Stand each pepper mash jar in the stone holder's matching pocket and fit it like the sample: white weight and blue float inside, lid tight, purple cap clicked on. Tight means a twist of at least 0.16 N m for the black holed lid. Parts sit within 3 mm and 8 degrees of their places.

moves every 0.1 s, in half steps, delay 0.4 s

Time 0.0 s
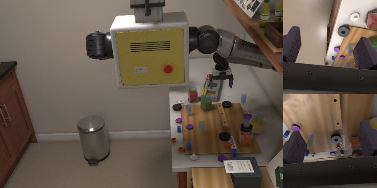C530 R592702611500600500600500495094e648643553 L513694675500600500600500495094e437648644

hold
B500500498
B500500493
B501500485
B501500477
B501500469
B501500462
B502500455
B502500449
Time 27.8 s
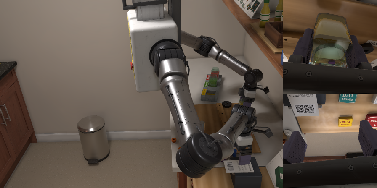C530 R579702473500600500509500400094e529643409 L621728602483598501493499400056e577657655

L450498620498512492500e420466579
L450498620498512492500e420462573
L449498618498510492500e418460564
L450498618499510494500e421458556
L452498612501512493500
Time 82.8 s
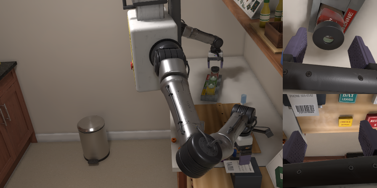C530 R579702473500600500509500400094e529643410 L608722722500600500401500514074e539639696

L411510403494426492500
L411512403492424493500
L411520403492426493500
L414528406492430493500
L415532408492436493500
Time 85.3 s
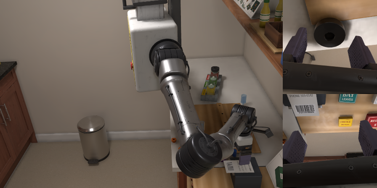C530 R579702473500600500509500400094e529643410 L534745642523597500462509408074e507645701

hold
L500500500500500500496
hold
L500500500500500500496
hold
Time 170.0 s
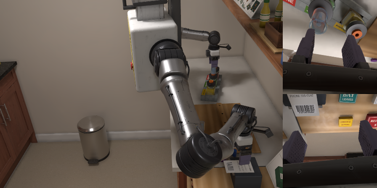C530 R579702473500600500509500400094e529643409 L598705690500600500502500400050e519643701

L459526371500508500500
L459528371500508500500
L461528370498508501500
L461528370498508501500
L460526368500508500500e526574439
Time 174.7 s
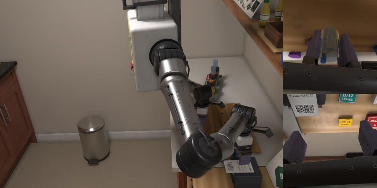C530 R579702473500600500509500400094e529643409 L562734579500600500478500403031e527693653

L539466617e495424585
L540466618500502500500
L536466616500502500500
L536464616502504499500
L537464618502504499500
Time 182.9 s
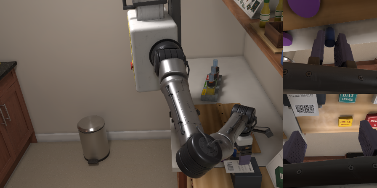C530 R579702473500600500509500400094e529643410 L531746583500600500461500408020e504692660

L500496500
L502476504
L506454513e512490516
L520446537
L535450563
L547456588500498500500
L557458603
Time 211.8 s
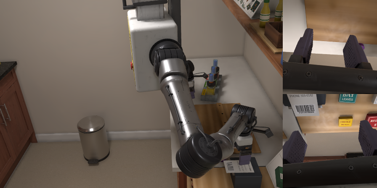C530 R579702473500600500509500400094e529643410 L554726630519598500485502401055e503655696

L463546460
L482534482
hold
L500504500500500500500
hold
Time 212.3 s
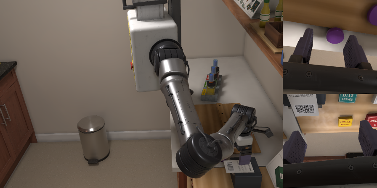C530 R579702473500600500509500400094e529643410 L534741609529596499494500400055e488672681

hold
hold
L503510501500500504500
L506520499499500507500
L508526498498500505500
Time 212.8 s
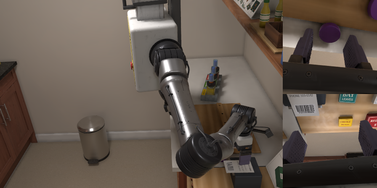C530 R579702473500600500509500400094e529643410 L532746607530595499495500400055e486675678

L508524498499500503460
L504516500501500502460
L503506501500500500460
hold
L498500501500500500460
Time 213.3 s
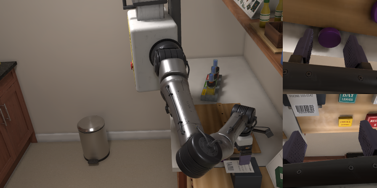C530 R579702473500600500509500400094e529643410 L533750607527596498495499400055e488676677

L500500500500500500461
L500496500
L503476505
L510456515501500502500
L526448541500500504500e525462543
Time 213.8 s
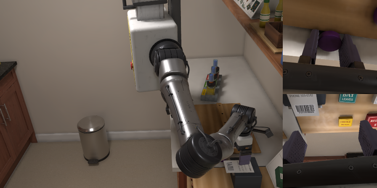C530 R579702473500600500509500400094e529643410 L534751607527596498495499400038e488677677

L543448566500498504500e538446559
L555448586500498504500e544428568
L562448595501498506500
L563448598499498507500
L564446600499498507500
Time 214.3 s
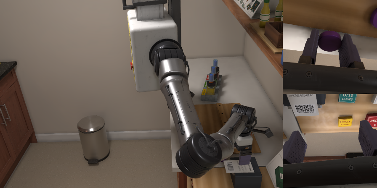C530 R579702473500600500509500400094e529643410 L537742612525597498495499400038e490673681

L564446600501498506500
L564446600501498506500
L563448598501498506500
L564446600501498506500
L563446598501498506500
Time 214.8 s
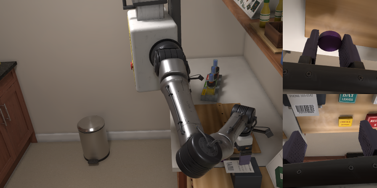C530 R579702473500600500509500400094e529643409 L553729637519598498497499400038e501651698

L564446600501498506500
L564448600500498504500
L564452600501498506500
L564464600501498506500
L568478603501498506500
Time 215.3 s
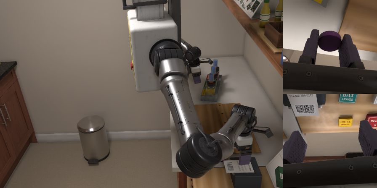C530 R579702473500600500509500400094e529643410 L570715663514599499499499400038e506630705

L569488604501498506500
L570494608501498506500
L569498609502498508500
L569500609502498508500
L566502604503498505500
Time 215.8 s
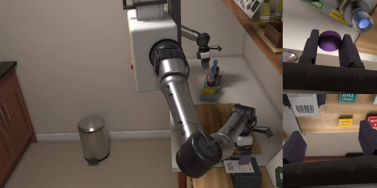C530 R579702473500600500509500400094e529643409 L587705689508600499500499400038e509626706

L561504593503498505500
L543514566503498505500
L526522539
L510520515
L503510505
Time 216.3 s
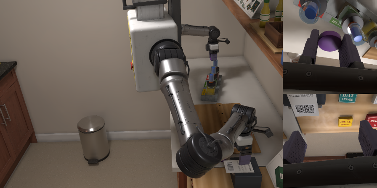C530 R579702473500600500509500400094e529643410 L605704717502600499502499400038e523640701

L500502500503500501500
hold
hold
L500502500
L501504502499500503500
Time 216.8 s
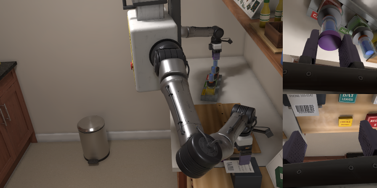C530 R579702473500600500509500400094e529643410 L610707724501600500503500400038e534645696

L502508499
L502512499
L500516500
L498516501
L500516500
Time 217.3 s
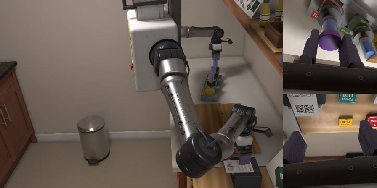C530 R579702473500600500509500400094e529643410 L610708724499600500503500400038e535645696

L500514500
L500512500
L499512498
hold
L499512498502500499500
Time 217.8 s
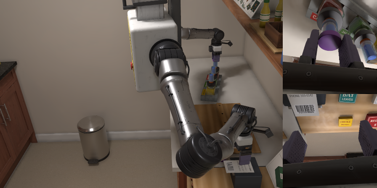C530 R579702473500600500509500400094e529643410 L610711724499600500503500400038e536647695

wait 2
L499516498
L499520498
L498524496
L498526496
hold
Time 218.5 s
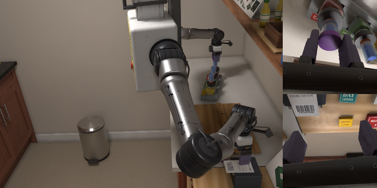C530 R579702473500600500509500400094e529643410 L610711724499600500503500400038e536647695

hold
L496518495
L496510495
L496500497
L496492497
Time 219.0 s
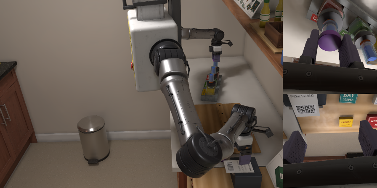C530 R579702473500600500509500400094e529643410 L610712725500600500503500400038e536647694

L499490498
hold
L500498500
hold
hold
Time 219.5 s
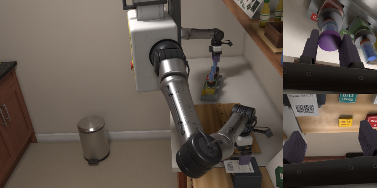C530 R579702473500600500509500400094e529643409 L610711724499600500503500400038e535647695

L500504500
L500508500
L499508498
L499506498500500500517
hold
hold
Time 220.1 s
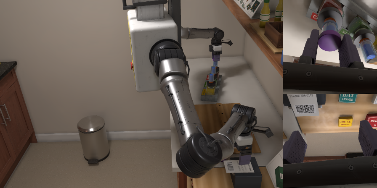C530 R579702473500600500509500400094e529643409 L610710724500600500503500400038e535647695

L500502500
hold
hold
L500496500
L497478495
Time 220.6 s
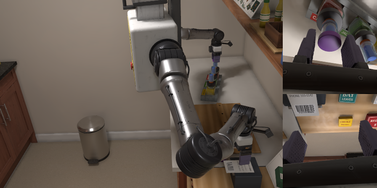C530 R579702473500600500509500400094e529643410 L610712724499600500503500400052e536647695

L494460487
L484462468
L476476445e453474523
L463490420498502501500
L455498404
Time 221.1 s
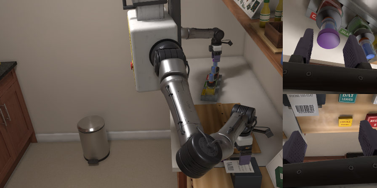C530 R579702473500600500509500400094e529643410 L609709723500600500503500400055e535647695

L448502389498502501500
L447504381
L446504380498502501500
L446504380
L446502380498502501500
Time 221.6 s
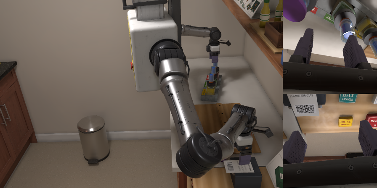C530 R579702473500600500509500400094e529643410 L601704705499600501502501400055e523640701

L446504380498504501500
L448514383
L447526388
L450540389499502498500
L451550390
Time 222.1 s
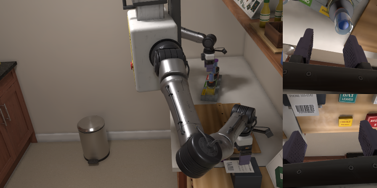C530 R579702473500600500509500400094e529643410 L587705674499600501500501400055e515636703

L452556392
L451556390498502501500
L452556392
L450556393500502500500
L450556393500502500500e504584440
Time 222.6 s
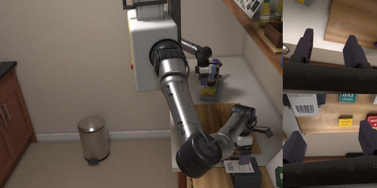C530 R579702473500600500509500400094e529643410 L574714646500600500499500400055e514646700

L452554392500502500500e503580434
L453554394500502500500
L452554392
L453552398500502500500
L458546409500502500500
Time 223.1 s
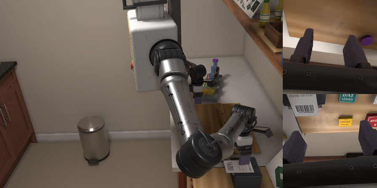C530 R579702473500600500509500400094e529643410 L561728618500600500497500400055e515669686

L469536431
L479526452
L489514478
L496506493
hold
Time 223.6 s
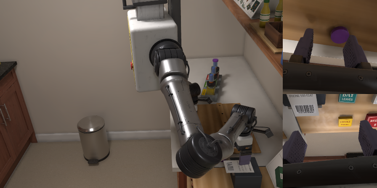C530 R579702473500600500509500400094e529643410 L549741592500600500495500400055e513687667

hold
L499512503
L500524504
L498528505
L498524501500502500460
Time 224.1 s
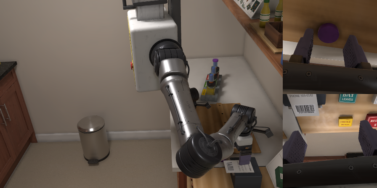C530 R579702473500600500509500400094e529643410 L547744588500600500495500400055e512691661

L500516500500502500460
L500506500500500500460
hold
hold
L500500500500500500460
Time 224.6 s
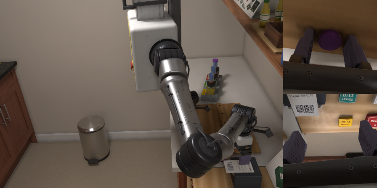C530 R579702473500600500509500400094e529643410 L547750588500600500495500400055e511691661

L500500500500500500490
L500500500500500500490
L501496502500500500490
L504476507
L510454520e512484525
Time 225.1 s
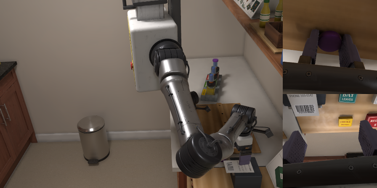C530 R579702473500600500509500400094e529643410 L547750588500600500495500400038e511691661

L525444552500498500500
L542444582
L550442602500498500500
L553440608500498500500
L554440611
L554440611500498500500
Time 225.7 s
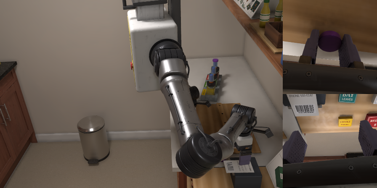C530 R579702473500600500509500400094e529643409 L549742593500600500495500400037e513688666

L554440611500498500500
L554440611500498500500
L554440611500496500500
L554440611
L554440611
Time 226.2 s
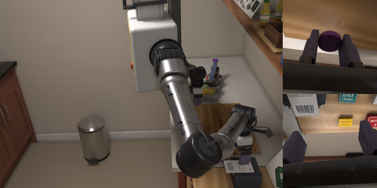C530 R579702473500600500509500400094e529643410 L563727621500600500497500400037e515669686

L556442611502498499500
L555456613
L558474619500496500500
L560488622
L560496622
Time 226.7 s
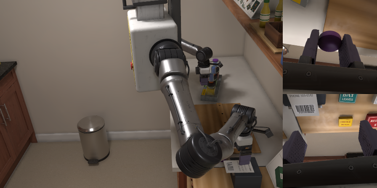C530 R579702473500600500509500400094e529643410 L577711649500600500499500400037e515646700

L557500617502498499500
L553504608502496499500
L539514579
L523522547
L509520518
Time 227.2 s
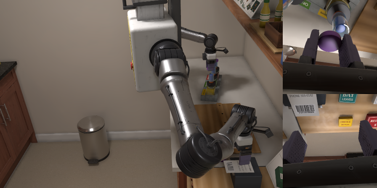C530 R579702473500600500509500400094e529643410 L592704680500600499501499400037e516638703

L503510505
hold
hold
L501504497
L501506497
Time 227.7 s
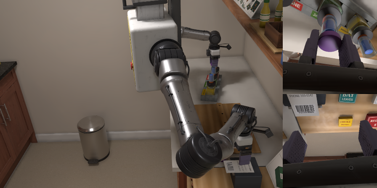C530 R579702473500600500509500400094e529643410 L601707698500600500503500400037e521642701

L501510497
L500512500
L500516500
L500516500
L500516500
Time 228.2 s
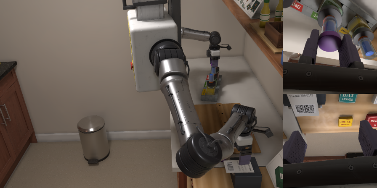C530 R579702473500600500509500400094e529643410 L601708698500600500503500400037e522642700

L499520498
L497520499
hold
L497516499501500502500
hold
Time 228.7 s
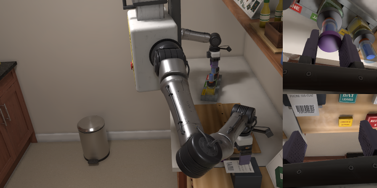C530 R579702473500600500509500400094e529643410 L601711698500600500503500400038e522644700

L497514499
L497514499501500497500
L497508499501500493500
L496500500500500487500
L495490498501500479500
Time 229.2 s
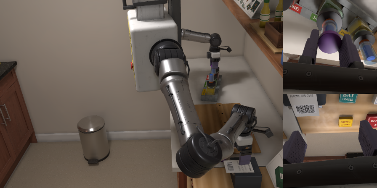C530 R579702473500600500509500400094e529643410 L601711698499600500503500400037e523644699

L496482500501500475500
L498478501500500478500
L500482500498500483500
hold
hold
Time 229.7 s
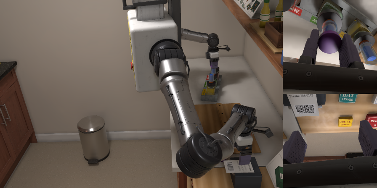C530 R579702473500600500509500400094e529643410 L601711698508600500503500400037e519642701

L500500500
hold
hold
L500502500501500497500
L501506502
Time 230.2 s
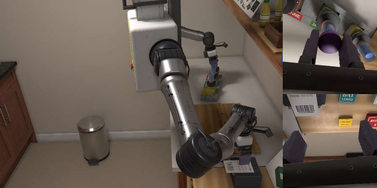C530 R579702473500600500509500400094e529643409 L601707698520598500503499400037e514636703

L500510500
L500512500
L500514500
L500516500e506502499
L499518498
L497520499
hold
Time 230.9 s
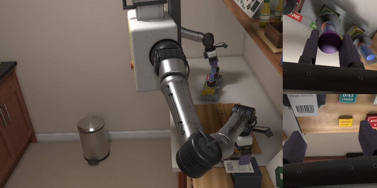C530 R579702473500600500509500400094e529643410 L601709698522598500503499400037e514637703

hold
hold
hold
L495506498501500506500
L497496499502500508500
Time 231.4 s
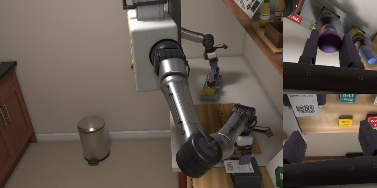C530 R579702473500600500509500400094e529643410 L601711698523597500503499400038e514637703

L499486498500500509500
L502478499499500507500
L503484501
hold
hold
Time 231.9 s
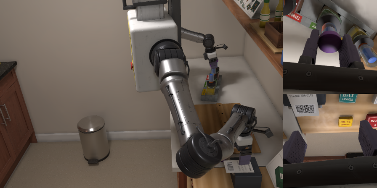C530 R579702473500600500509500400094e529643410 L601710698520598500503500400037e515638703

L500502500502500504500
L498506501500500504500
L500510500
L498512501501500502500
L500514500
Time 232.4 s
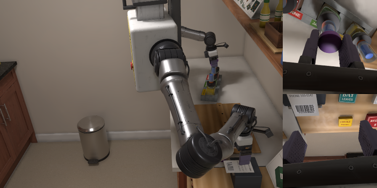C530 R579702473500600500509500400094e529643409 L601708698517599500503500400037e516637703

L500514500
L500516500
L500516500
hold
hold
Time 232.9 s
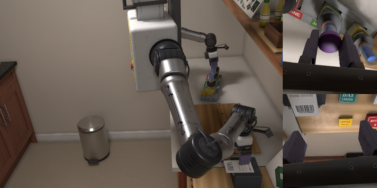C530 R579702473500600500509500400094e529643409 L601710698514599501503500400037e517639702

hold
L499514498
L499518498
L496520497
L496524497
hold
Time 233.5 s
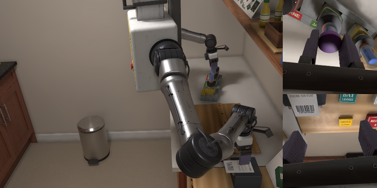C530 R579702473500600500509500400094e529643410 L601712698514599501503500400037e517640702

hold
L496516497
L496506497
L496498497
L496490497
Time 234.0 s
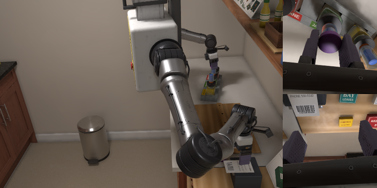C530 R579702473500600500509500400094e529643410 L601712698515599500503500400037e517640702

L497488499
hold
L500498500
hold
hold
